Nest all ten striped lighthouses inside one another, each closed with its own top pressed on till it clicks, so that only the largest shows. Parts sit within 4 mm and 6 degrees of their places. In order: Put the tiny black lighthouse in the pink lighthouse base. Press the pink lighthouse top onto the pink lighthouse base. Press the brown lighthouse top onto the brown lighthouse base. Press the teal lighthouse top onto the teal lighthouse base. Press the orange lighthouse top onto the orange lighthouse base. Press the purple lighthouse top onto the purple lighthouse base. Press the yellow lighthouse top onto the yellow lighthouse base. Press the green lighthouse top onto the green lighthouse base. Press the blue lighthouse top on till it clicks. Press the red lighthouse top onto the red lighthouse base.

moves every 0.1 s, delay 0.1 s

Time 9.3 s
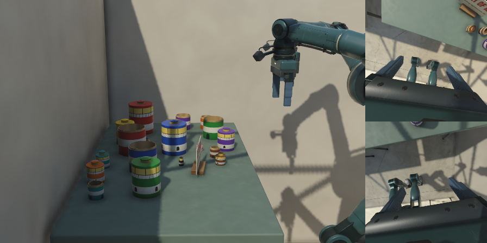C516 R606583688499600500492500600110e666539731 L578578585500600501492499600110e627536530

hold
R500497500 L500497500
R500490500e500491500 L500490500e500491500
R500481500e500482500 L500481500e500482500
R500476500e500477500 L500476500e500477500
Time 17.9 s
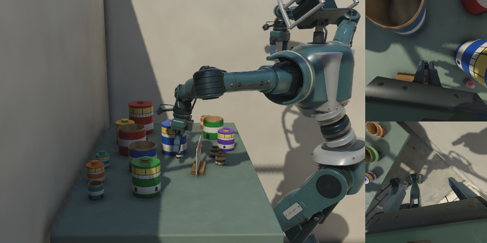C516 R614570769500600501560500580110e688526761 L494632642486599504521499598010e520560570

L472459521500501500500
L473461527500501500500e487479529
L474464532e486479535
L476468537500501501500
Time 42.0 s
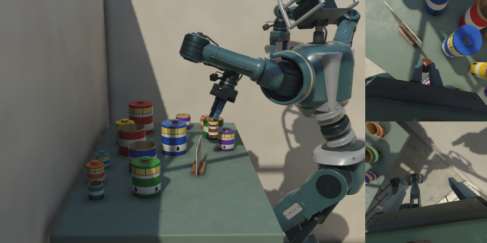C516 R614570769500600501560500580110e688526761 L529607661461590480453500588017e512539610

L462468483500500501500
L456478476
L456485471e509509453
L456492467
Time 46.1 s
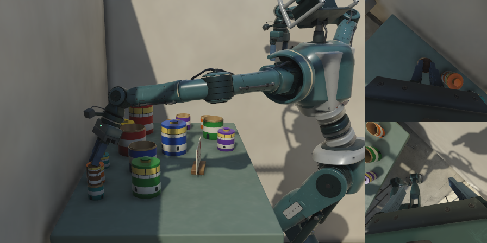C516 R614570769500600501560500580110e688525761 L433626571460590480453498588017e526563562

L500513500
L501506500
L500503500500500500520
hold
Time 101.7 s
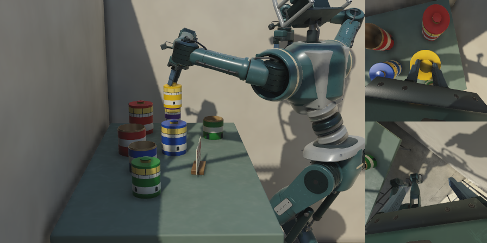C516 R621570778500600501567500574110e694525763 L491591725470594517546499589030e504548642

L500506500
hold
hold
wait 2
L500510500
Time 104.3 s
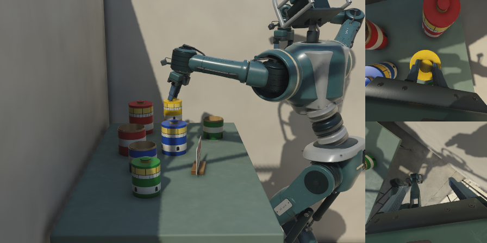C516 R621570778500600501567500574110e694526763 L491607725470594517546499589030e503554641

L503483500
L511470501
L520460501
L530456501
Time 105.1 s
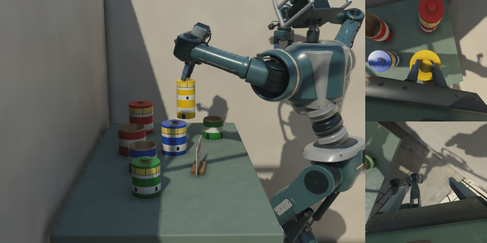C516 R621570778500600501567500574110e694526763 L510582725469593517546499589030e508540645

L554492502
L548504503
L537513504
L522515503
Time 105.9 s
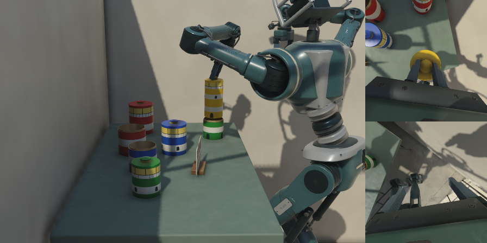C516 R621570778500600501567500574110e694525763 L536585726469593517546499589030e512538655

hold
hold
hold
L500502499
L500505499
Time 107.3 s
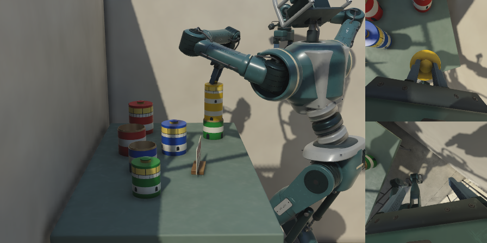C516 R621570778500600501567500574110e694525763 L536592726469593517546499589030e511542655

L500525499
L501526499
L501525500
L501518500
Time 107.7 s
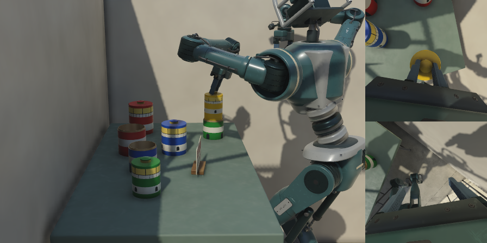C516 R621570778500600501567500574110e694525763 L535604726469593517546499589030e509548656

L500510500
L500504500
L500502500500500500519
L500501500
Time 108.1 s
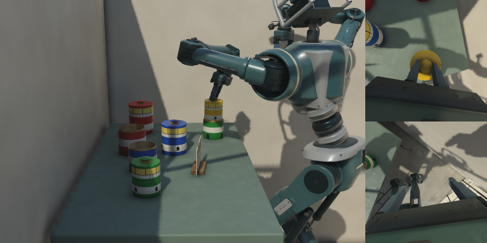C516 R621570778500600501567500574110e694525763 L535608726469593517546499589030e509549657

hold
hold
hold
hold
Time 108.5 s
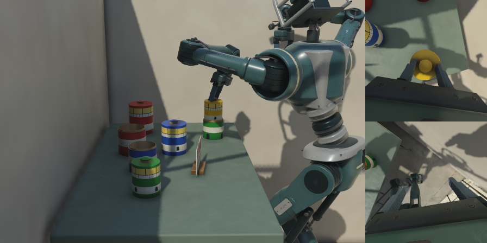C516 R621570778500600501567500574110e694525763 L536608727469593517546499589049e509549657

L499493497
L497485493
L491476480
L485473466
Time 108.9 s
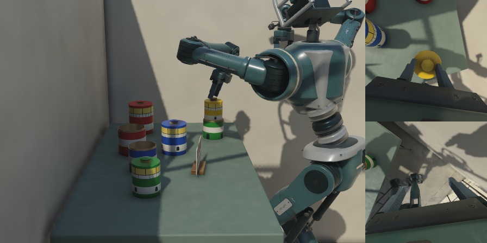C516 R621570778500600501567500574110e694525763 L534602723469593517546499589049e508546652

L480474457
L479479453
L479485452500499500500e494497445
L478490449500497500500e497501441
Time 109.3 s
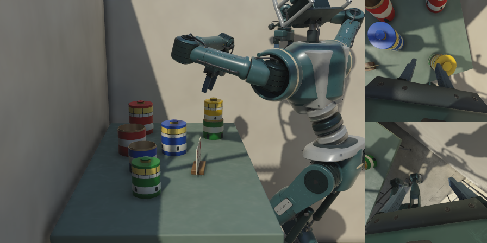C516 R621570778500600501567500574110e694525763 L525593704469593518546498589049e504544630

L477495448499495499500e500507441
L478500447499494499500e504513441
L479504448499492498500e508517442
L478507448499491498500e513519443
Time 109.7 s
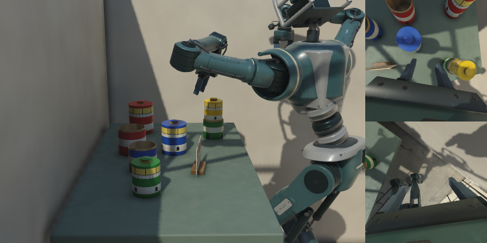C516 R621570778500600501567500574110e694525763 L516593681469594515538498592049e505549604

L478510449499491499500e518519444
L479511449499491499500
L479512448499491498500
L479513448499491498500
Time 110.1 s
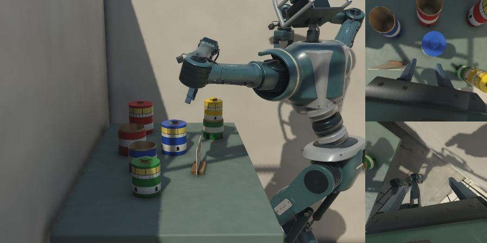C516 R621570778500600501567500574110e694525763 L507597660470595511526497597049e514558581

L479514448499491498500
L480514449499491499500
L480514449499491499500
L479513449499491499500
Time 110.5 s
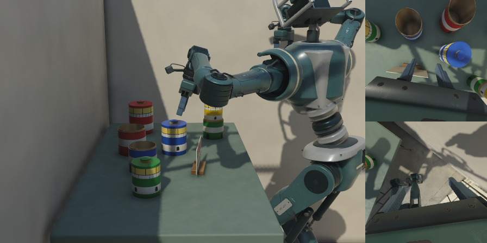C516 R621570778500600501567500574110e694525763 L498603638471596506513498599049e530568564

L478512449499491498500e535516477
L478512449499491498500e531515483
L479511448499490498500e528511486
L479510448499491499500e525507489
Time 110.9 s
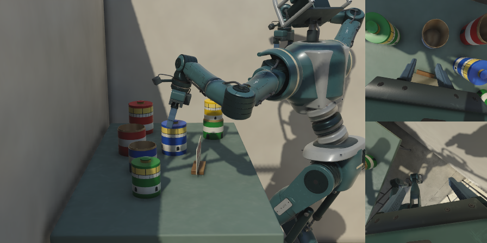C516 R621570778500600501567500574110e694526763 L489609617474596502500498600049e544574555

L478509449499491499500e520506492
L478508449499492499500e515505495
L477507449500494499500e512503496
L478507451500496500500e510504497
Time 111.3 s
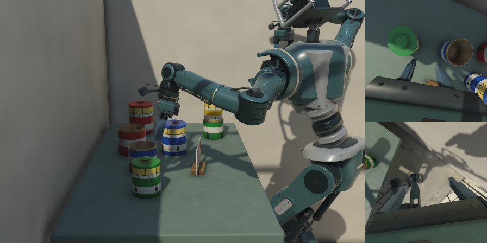C516 R621570778500600501567500574110e694525763 L479612595476597499489498599049e551576552

L481507457
L484506465
L490507478
L495508489
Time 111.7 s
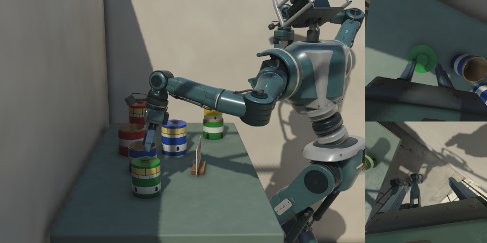C516 R621570778500600501567500574110e694525763 L472615580475597499487498599049e553576552

L498506496
hold
hold
hold
L500510501
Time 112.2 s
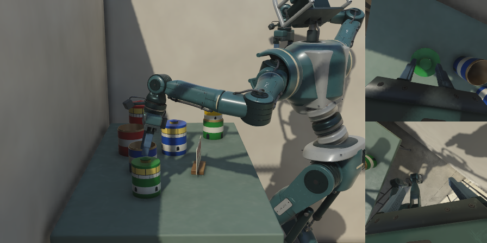C516 R621570778500600501567500574110e694525763 L471617579475597498487498599049e554576552

L501520501e502504500
L501519500e503506500
L500511500500500500500
hold
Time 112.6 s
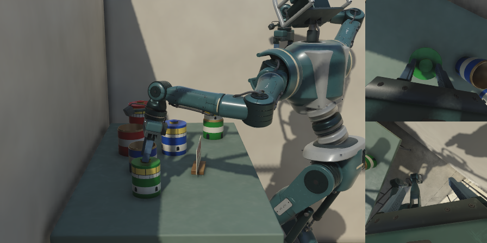C516 R621570778500600501567500574110e694525763 L472623579475597498487498599049e554577552

L500501500
hold
L500500500500500500460
L500500500500500500460
L500500500500500500460
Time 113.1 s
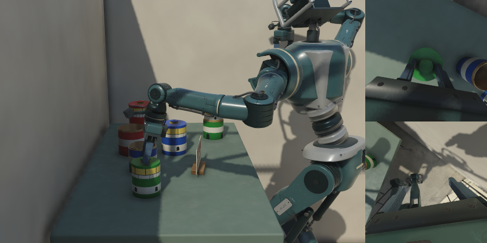C516 R621570778500600501567500574110e694525763 L472624579475597498487499599044e554577552

L500500500500500500460
hold
hold
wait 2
L500491500
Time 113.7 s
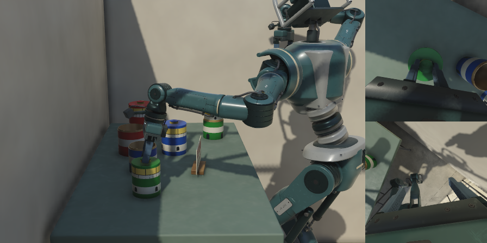C516 R621570778500600501567500574110e694525763 L472624579475597498487499599032e554577552

L500480501
L501465505
L503455512e490497503
L507455525
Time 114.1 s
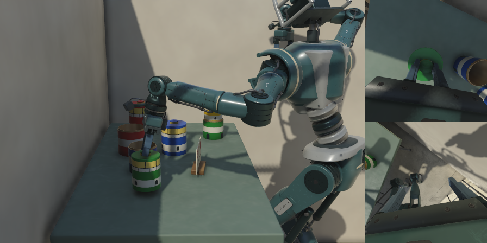C516 R621570778500600501567500574110e694525763 L472613580475597498487499599032e552576552

L510462537
L512470546500501500500
L513476550500502500500e475493511
L514480552500503500500e473493513
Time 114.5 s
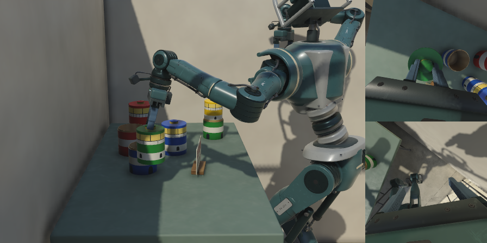C516 R621570778500600501567500574110e694525763 L477598596475597498488499599032e543573555

L514482552501504500500e473492514
L515483553501505499500
L515483553500506499500
L515484553500506500500
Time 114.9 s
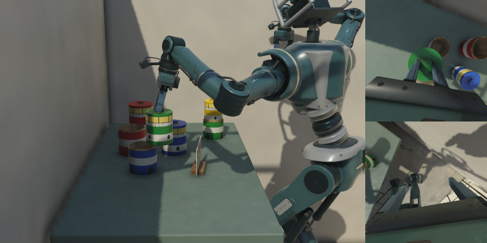C516 R621570778500600501567499574110e694525763 L483590619476597500494499600032e531568563

L515483553500506500500
L515483553501506500500
L515482553501506500500
L516481552500506500500e472478537
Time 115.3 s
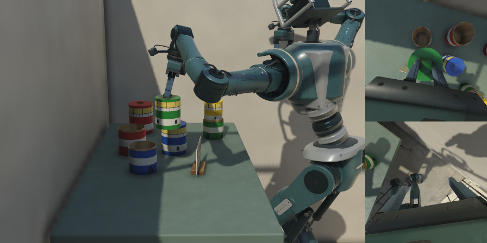C516 R621570778500600501567499574110e694525763 L490583641475597502503499600032e518560576

L517480551500505500500
L519480550501505500500
L521482550501506500500
L523485550500506500500e487474544
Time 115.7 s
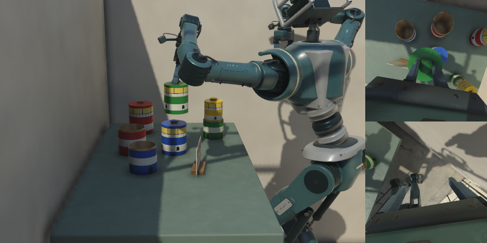C516 R621570778500600501567499574110e694525763 L498574662476597503511499599032e508550595

L525488550500506500500e494466542
L527491550500506500500e498467541
L528495549501505500500e499475544
L529499549501505500500e500482546
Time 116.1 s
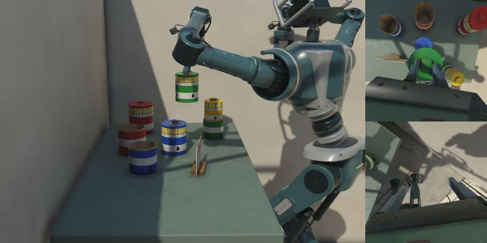C516 R621570778500600501567499574110e694525763 L509570684476597505519500598032e506538614

L530501549500506500500e502485549
L529503548500506500500e505488550
L529504549501505500500e509490551
L530504549501504500500
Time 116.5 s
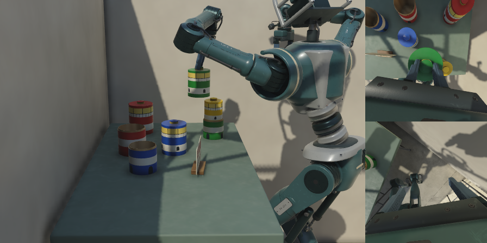C516 R621570778500600501567499574110e694525763 L522570704476597506527500596032e509532635

L529505547
L526507541
L521510532500501500500
L513511519
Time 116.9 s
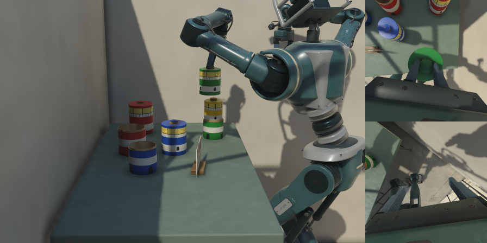C516 R621570778500600501567500574110e694525763 L533573723476597507529500596032e515531654

L505510509
L500506502
L500502500
hold
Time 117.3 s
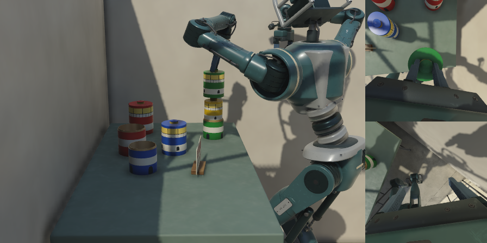C516 R621570778500600501567499574110e694525763 L536576726477597507530500595032e515532656

hold
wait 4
L500505499
L500511499
L500514499
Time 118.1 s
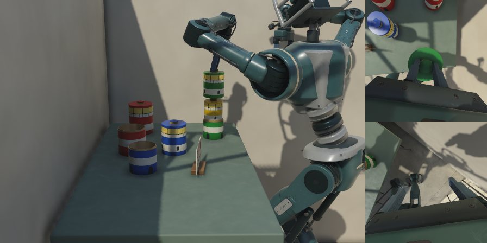C516 R621570778500600501567500574110e694525763 L536578726477597507530500595032e515533656

L500513500
L500511500
L500510500
hold
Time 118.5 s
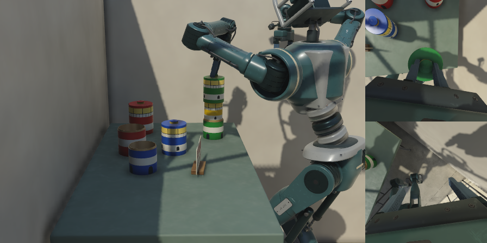C516 R621570778500600501567500574110e694525763 L536583726477597507530500595032e514535656

L500502500
hold
hold
L500514500
L500528501e497509502
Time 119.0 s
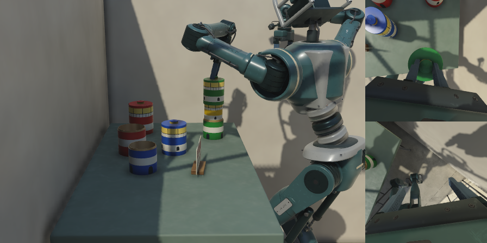C516 R621570778500600501567500574110e694525763 L536585726477597507530500595032e513537656

L500535501
L501533500
L501526499
L500518499
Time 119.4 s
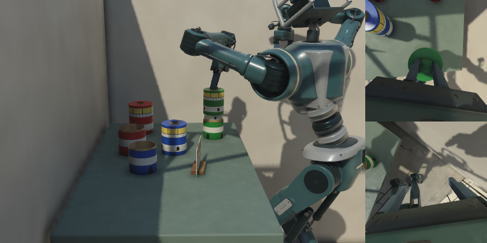C516 R621570778500600501567500574110e694525763 L536599726477597507530500595032e512542658

L500514500
L500514500
L500514500
L500519500
